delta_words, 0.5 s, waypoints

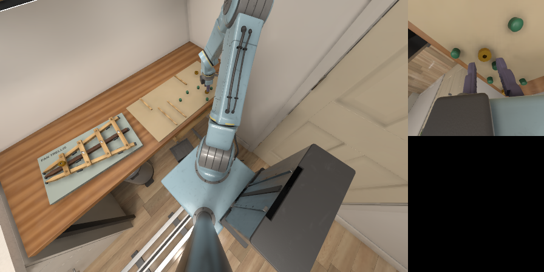R 22 608 608, 0 100 0, -28 0 96, 33. Base. Camera 1545, 0 90 44, 100 0 0

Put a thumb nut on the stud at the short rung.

R left 1 down 34 away 5 cw 1 B500500500
